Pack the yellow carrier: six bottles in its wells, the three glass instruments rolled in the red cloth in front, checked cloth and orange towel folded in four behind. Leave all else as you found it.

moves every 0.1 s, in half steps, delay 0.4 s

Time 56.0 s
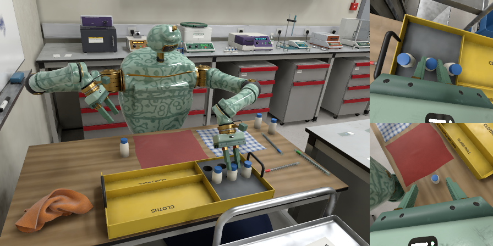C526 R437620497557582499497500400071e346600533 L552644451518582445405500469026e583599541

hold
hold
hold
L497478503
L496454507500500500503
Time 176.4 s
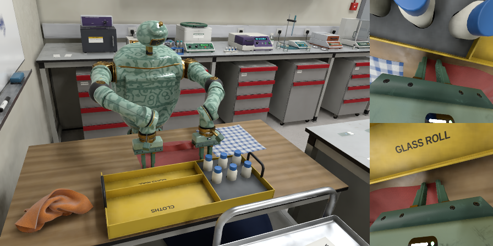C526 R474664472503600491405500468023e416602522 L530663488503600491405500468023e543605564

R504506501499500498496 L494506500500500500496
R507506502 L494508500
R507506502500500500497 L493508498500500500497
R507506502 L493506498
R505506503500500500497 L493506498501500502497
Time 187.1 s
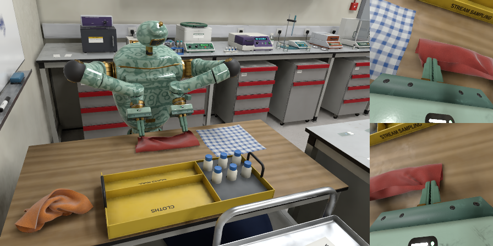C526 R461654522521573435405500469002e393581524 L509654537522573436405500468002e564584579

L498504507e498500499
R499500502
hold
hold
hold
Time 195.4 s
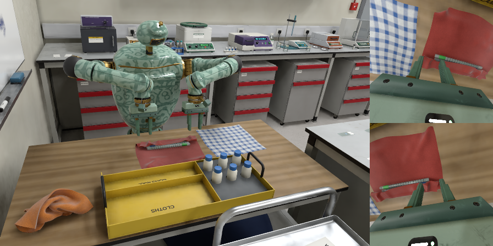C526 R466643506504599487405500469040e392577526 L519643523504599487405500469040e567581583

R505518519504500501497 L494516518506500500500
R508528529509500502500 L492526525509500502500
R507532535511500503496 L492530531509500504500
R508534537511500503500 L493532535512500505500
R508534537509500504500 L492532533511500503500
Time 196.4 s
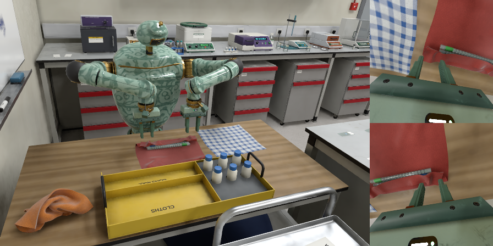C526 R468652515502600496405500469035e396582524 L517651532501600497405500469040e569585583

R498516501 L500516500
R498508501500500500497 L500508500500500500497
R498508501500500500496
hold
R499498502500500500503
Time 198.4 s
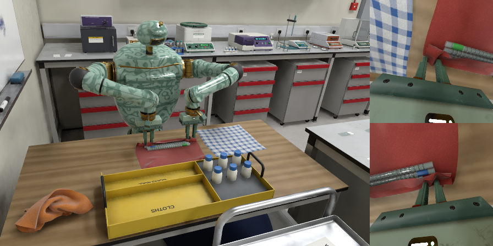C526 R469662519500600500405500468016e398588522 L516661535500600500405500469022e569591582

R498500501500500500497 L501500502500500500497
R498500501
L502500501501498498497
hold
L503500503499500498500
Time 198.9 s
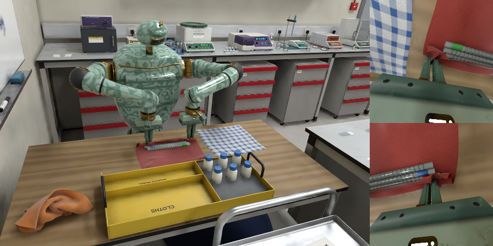C526 R469662519500600500405500468005e398588522 L516661535500600500405500469008e569591582

R496498501500502500504
hold
L504500501502500499504
R498500499499500502500
hold
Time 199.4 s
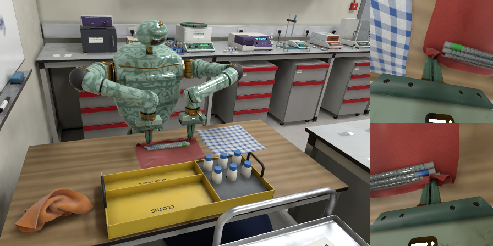C526 R469662519501600500405501468002e398588522 L516661535500600500405500469002e569591582

hold
hold
hold
R495492505e499486502 L500492508499498498500
R493486514 L496486516
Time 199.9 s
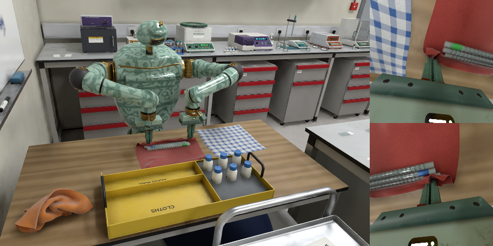C526 R469662519501600500405501468002e398588522 L516661534499600500405499469002e569591582

R493478522 L491480521499498496500
R493474527499502502500 L488476526
R490478532 L487480530
R489484536 L487486537e502484508
R489488536 L487490537
R487490537 L487490537
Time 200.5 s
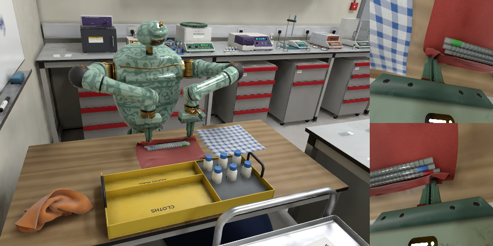C526 R469660521500600500405500468002e398585523 L515659537500600500405500468002e570589583

R487494538 L487494538
R489494538 L487494538
R487494538 L487492538
R487494538 L487492537
R487494538 L487494537
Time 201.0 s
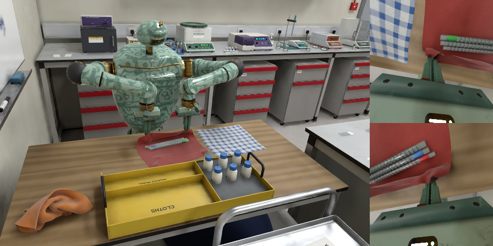C526 R466656530500600499405499469002e395582524 L511655546501600499405501468002e571586585

R487492537 L487494538502500499500
R487492537502500499500 L487494538
R487494538504500501500 L485492539504500501500
R488496540507500502500 L485494539509500502500
R488496540509500504500 L487494538511500503500
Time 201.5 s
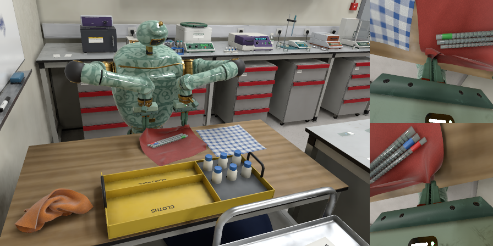C526 R463655540500600499405499469002e394581524 L508654555501600499405501468002e572585587

R486494541511500503500 L488494540509500504500
R486494541511500503500 L486494541509500504500
R486494541509500504500 L486496541511500503500
R487496538509500504500 L485496539511500503500
R487496538511500503500 L485494539509500504500
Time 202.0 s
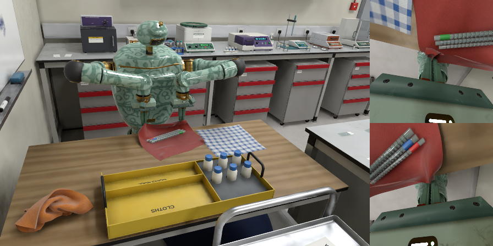C526 R459653550499600504405500469002e393581524 L505652565500600505405501468002e572585587

R488494540511500503500 L487494538509500504500
R489494536509500504500 L488494534509500504500
R489496530507500502500 L491496529509500504500
R493498520505500503500 L493498522
R495498514504500501500 L493498514504500501500
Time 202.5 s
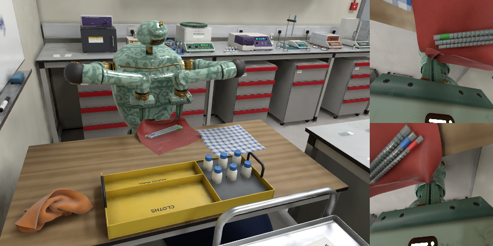C526 R456652560495599513405500469002e393583524 L501651576497599513405501468002e573587587

R498498507 L496498507
hold
hold
hold
hold
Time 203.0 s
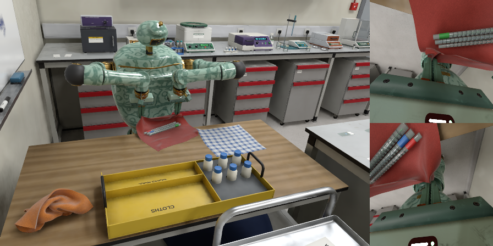C526 R454651567493598519405499469002e394584523 L499650582495598519405501468002e573588586

hold
hold
R501498502 L500498500
R501492502 L501492498498500501500
R502486499498500501500 L503486495
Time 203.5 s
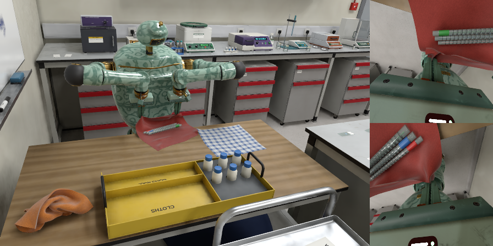C526 R453651567493598519405500469002e393584523 L499650583495598520405501468002e573589586

R503480497496500499500 L503480495496502501500
R505476497 L504476493496502499500
R505474497495500497500 L505476488494500500500
R507474494493500498500 L507476486494500500500
R506474492491500498500 L509478485493500498500e501476510
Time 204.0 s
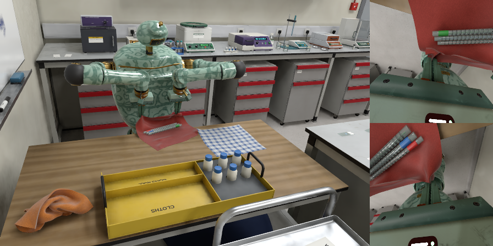C526 R454650567493598519405500469002e393583524 L499649582494598519405501468002e573588587

R508476490489500497500 L508480483491500496500
R508476490489500497500e500472508 L508482481489500497500
R508476490491498496500e501472512 L509482479489500497500
R509476487491498496500 L511482479489500497500
R509476485489500497500 L511482480489500497500
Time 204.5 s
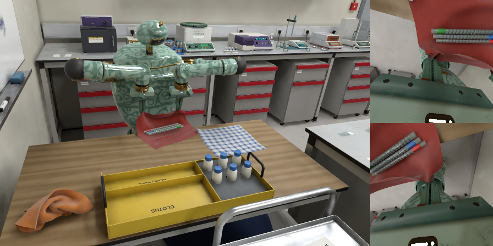C526 R455643566495599513405500469002e394579525 L501643579495599514405500468002e574583589

R509476485489502497500 L509484481488500495500
R511478485489500497500 L509486481488500495500
R510478483489500497500 L509486481490500494500
R510480483489500497500 L509486481489500497500
R511480485489500497500 L509488481489500497500
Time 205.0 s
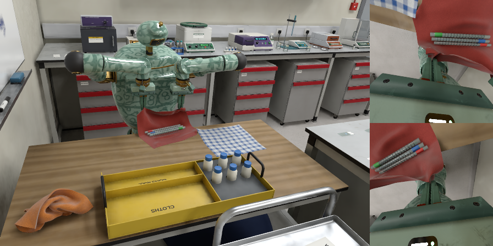C526 R458637562498600504405500468002e394572528 L503638573498600504405499468002e574579592

R511478485489500497500 L509488481489500497500
R510478483489500497500 L509486481489500497500
R510478483489500497500 L508486481489500497500
R509482485491500496500 L508488483491500496500
R507486488493500496500 L507490486493500496500
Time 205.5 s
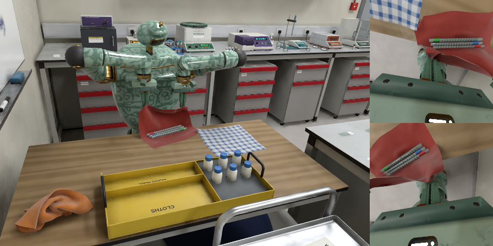C526 R460632558501600494405499469002e394567530 L506635568502600494405500469002e574575594

R506490492495500497500 L504492491493500498500
R503492495496500499500 L503494495
R501494498 L501498498498500499500
hold
hold
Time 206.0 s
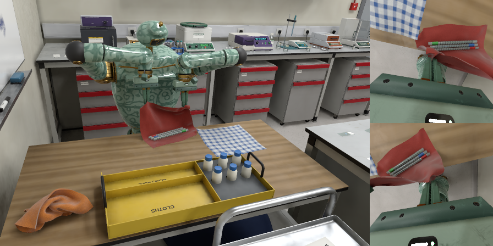C526 R463627553505599485405500469002e394563532 L508632563505599485405500469002e574573595

hold
L501498502
R501496496 L500496500
R504494491498498499500 L501494496498498501500
R506490484495496497500 L502494493496496499500
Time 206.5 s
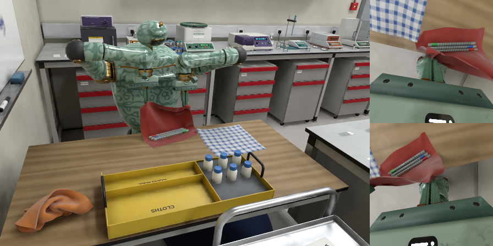C526 R464626552505598483405500469002e394562533 L509632562506598483405500468002e574573596

R509488479495496497500 L502492493496496499500
R509486479496496499500 L502492493496496499500
R509488479496496499500 L502492491495496497500
R509488479495494497500 L502492491495496497500
R508486477495494497500 L502492493498496499500
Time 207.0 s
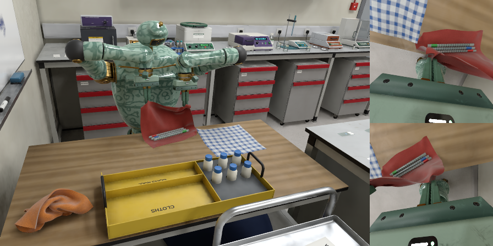C526 R465625550506598482406500467002e394562533 L509631561506598482406500467002e574572596

R508486477495496497500 L502492493498496499500
R511488479496496499500 L504490493496494499500
R509488479496496499500 L504490491495494497500
R509486479495496497500 L502492491495496497500
R508486477495496497500 L502492491496496499500
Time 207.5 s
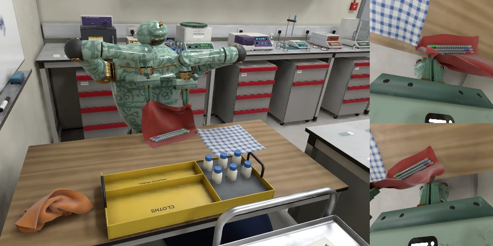C526 R467621543509597478407500463002e393561534 L510629559508597479407500464002e573571596

R508486477495496497500 L502492493496496499500
R509488479496494499500 L504492493496496499500
R509488479496494499500 L502492493497496497500
R508488481496496499500 L502492493498496499500
R507490486497498497500 L500494494498496499500
